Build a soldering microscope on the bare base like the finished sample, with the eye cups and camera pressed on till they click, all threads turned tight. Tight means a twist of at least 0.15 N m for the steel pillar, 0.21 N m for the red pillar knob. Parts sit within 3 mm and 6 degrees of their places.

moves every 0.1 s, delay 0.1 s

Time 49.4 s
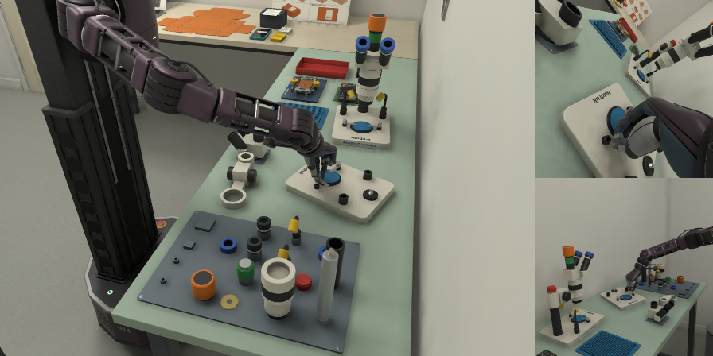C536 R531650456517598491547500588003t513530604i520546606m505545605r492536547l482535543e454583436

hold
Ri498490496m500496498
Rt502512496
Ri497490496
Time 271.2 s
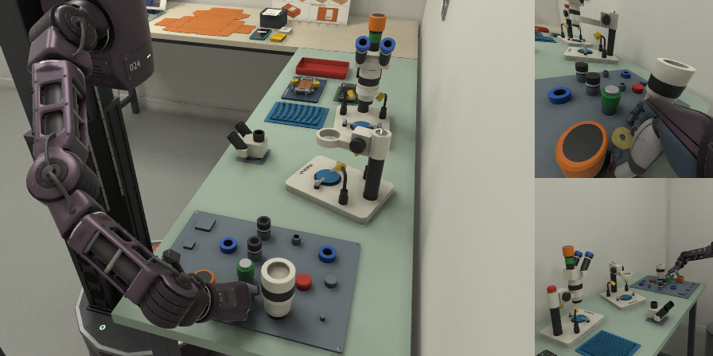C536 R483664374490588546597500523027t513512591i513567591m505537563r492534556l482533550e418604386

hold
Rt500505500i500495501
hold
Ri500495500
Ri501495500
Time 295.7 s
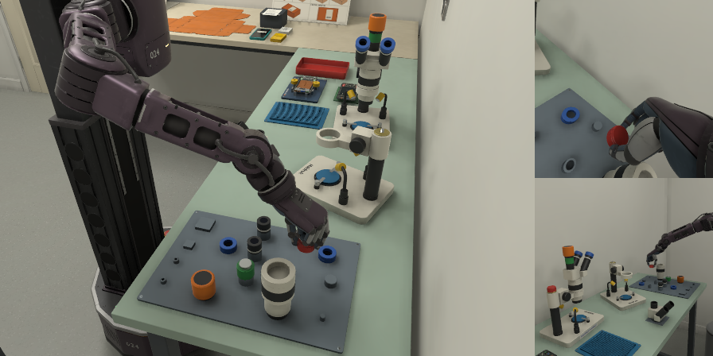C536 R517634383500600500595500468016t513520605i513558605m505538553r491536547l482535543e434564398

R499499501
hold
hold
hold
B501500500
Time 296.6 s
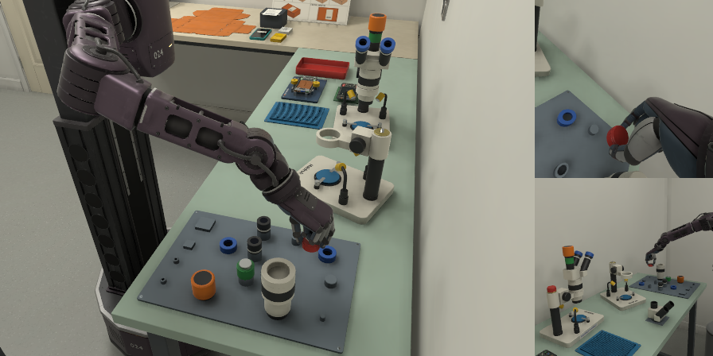C536 R522633381501600499596499471016t513520605i513558605m505538553r491536547l482535543e437564396

B525500498
hold
hold
hold
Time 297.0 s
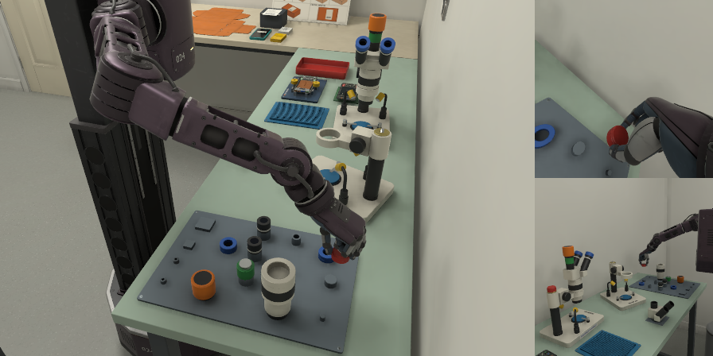C536 R532634377500600500596500471016t513520605i513558605m505538553r491536547l482535543e447564393

hold
hold
hold
hold
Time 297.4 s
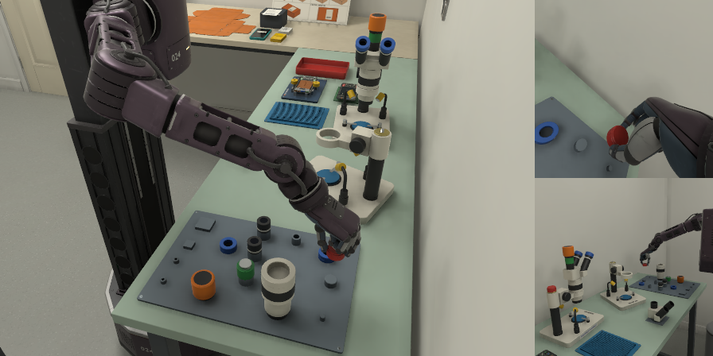C536 R530634377500600500596500471016t513520605i513558605m505538553r491536547l482535543e446564393

hold
R501495505500497500500
R506492509500494500500
R511487514500489500500
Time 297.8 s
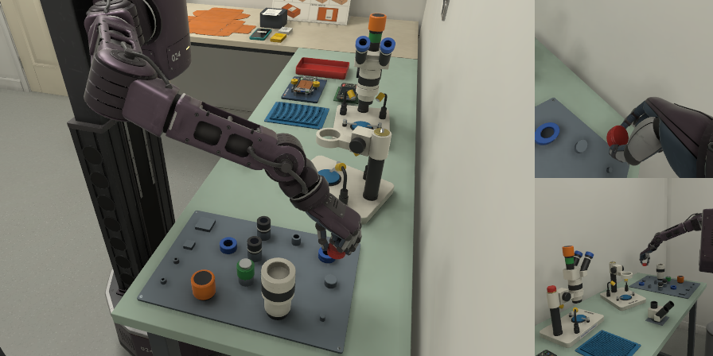C536 R531633378500600500596500473016t513520605i513558605m505538553r491536547l482535543e447564393

R513483518500485500500
R515480522500482500500
R516479523500482500500
R516478524500481500500
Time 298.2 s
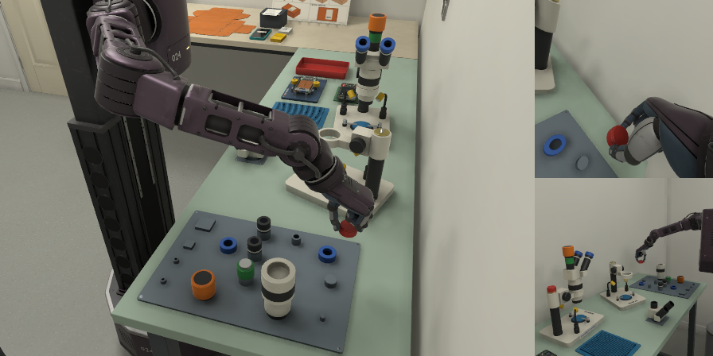C536 R537626386500600500600500495016t513520605i513558605m505538553r491536547l482535543e450564394

R516478525500481500500
R516478525500481500500
R516478525500481500500
R516477527500481500500
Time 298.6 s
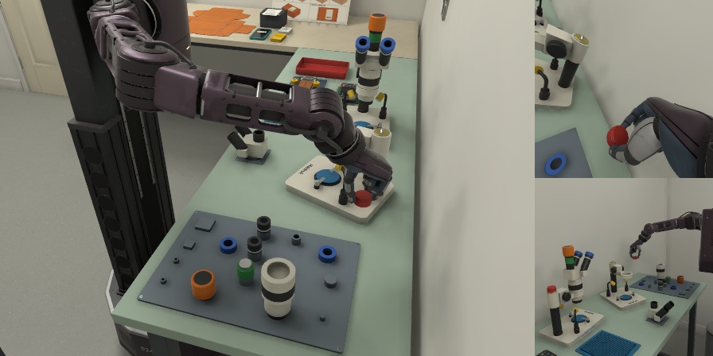C536 R544617396500600500597500523016t513520605i513558605m505538553r491536547l482535543e456563397

R515476527500481500500e521492512
R515475528500481499500
R515475529500481499500
R514475531500481500500
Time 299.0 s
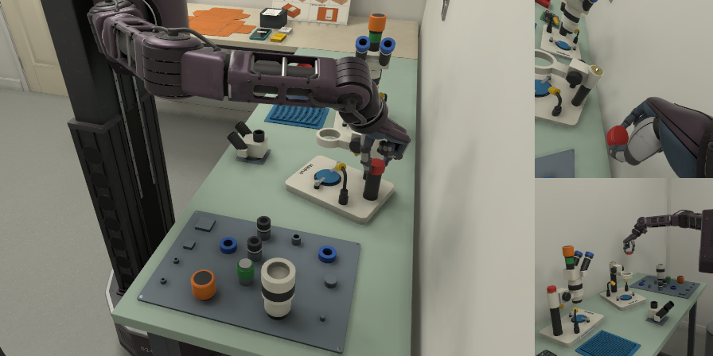C536 R551607407501600500587499549016t513520605i513558605m505538553r491536547l482535543e465560402

R513474533499481500500
R511474536499481500500
R509476539500481500500
R506482542500481500500
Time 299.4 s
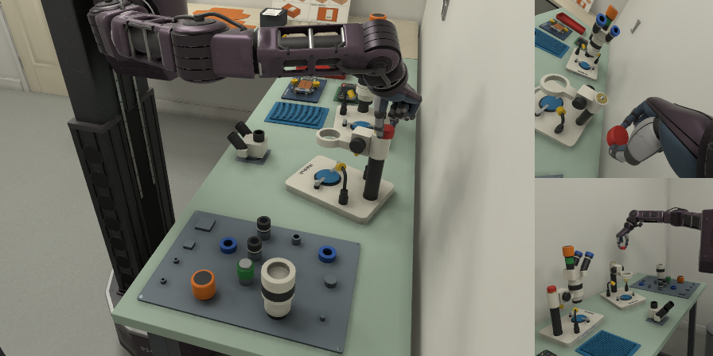C536 R556596421501600500570500572016t513520605i513558605m505538553r491536547l482535543e475557410

R505491544500482500500e517494519
R506506544500481500500
R508520541500481500500
R509529532500484501500
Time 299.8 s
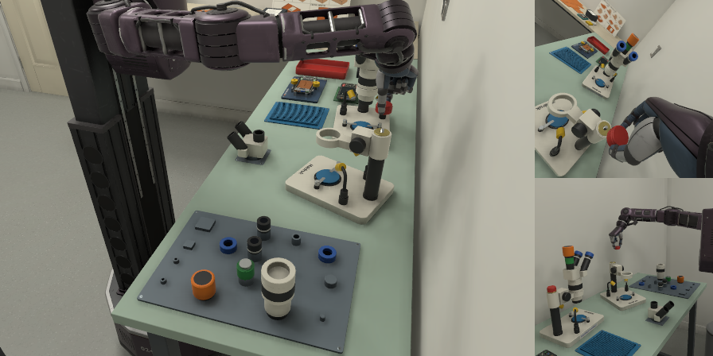C536 R559595439501600500547500588016t513520605i513558605m505538553r491536547l482535543e483556419

R509531524500486500500
R505524514500490500500
R502515507500494500500
R500507502
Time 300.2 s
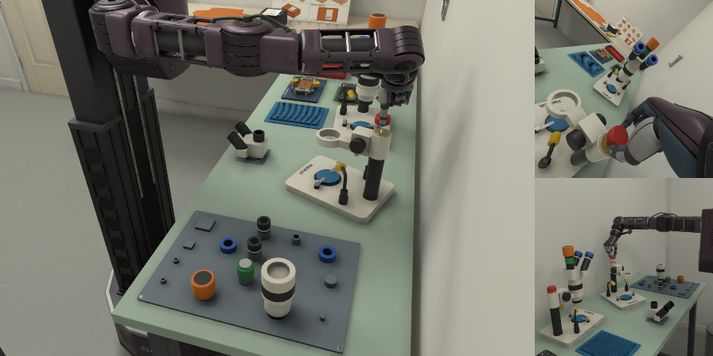C536 R562607448500600500530500595016t513520605i513558605m505538553r491536547l482535543e492563430

hold
hold
hold
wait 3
R499500502500499501500
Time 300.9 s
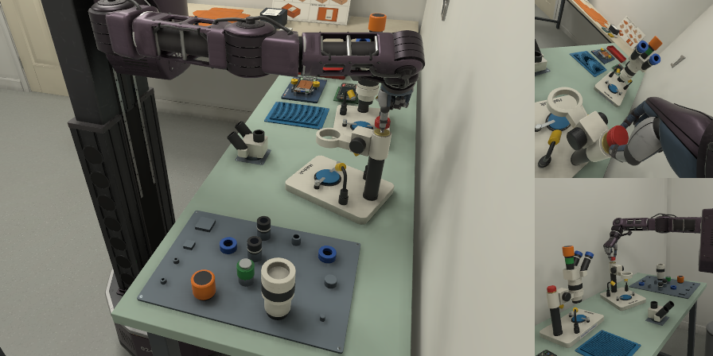C536 R562608448500600500529500596016t513520605i513558605m505538553r491536547l482535543e493564432

R500500501501500501500
R501500502501500501500
R500499501
R500499500500500500500
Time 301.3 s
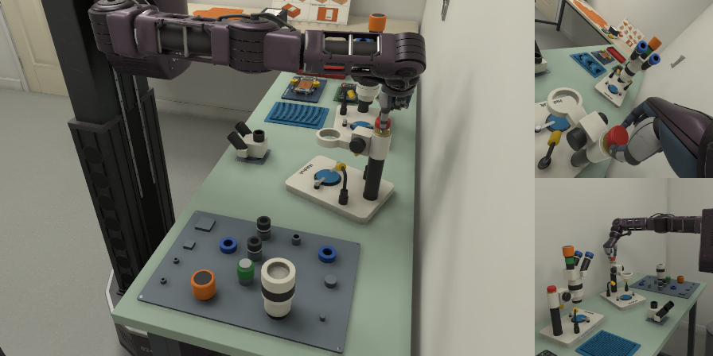C536 R563608448499600501529499596016t513520605i513558605m505538553r491536547l482535543e494564435

R499499501e502495506
R499499501e502494504
hold
hold
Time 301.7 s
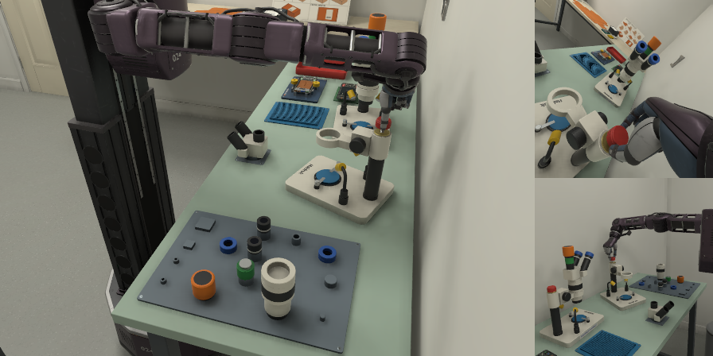C536 R563608447499600501529499596016t513520605i513558605m505538553r491536547l482535543e495562437

hold
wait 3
R498499503
hold
hold
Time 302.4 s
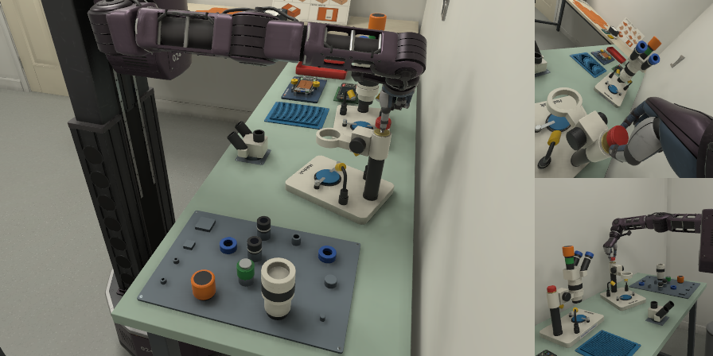C536 R563608448499600501529499596016t513520605i513558605m505538553r491536547l482535543e495561436

hold
hold
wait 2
R499501501501500501500
hold
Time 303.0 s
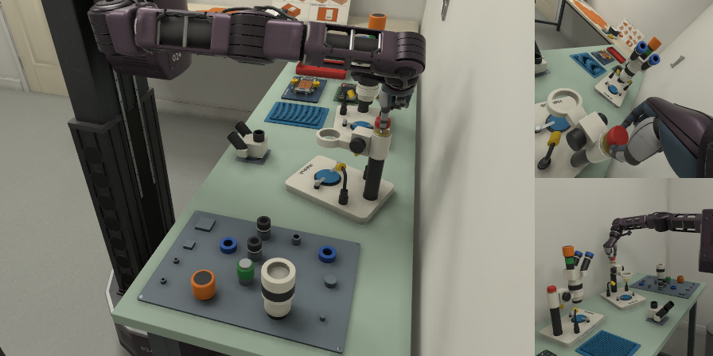C536 R562608448499600502529499596016t513520605i513558605m505538553r491536547l482535543e494561436

Re502499506
R499500501500500500500
hold
R498500502
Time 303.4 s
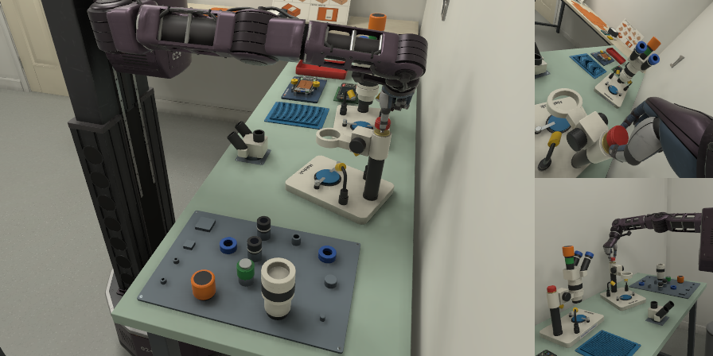C536 R562609448498600503529498596016t513520605i513558605m505538553r491536547l482535543e495561438

hold
hold
R499499501500503500500
R499499501500506500500
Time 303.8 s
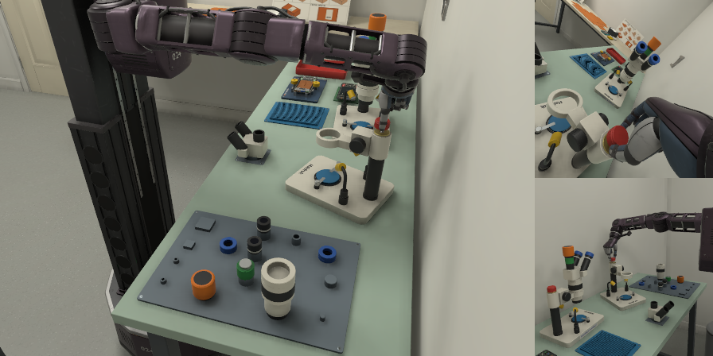C536 R562609448498600503529498596016t513520605i513558605m505538553r491536547l482535543e495561438

R499499500500509500500
R499499500500513500500
R498499501500516500500
R498498501500517500500e485489479
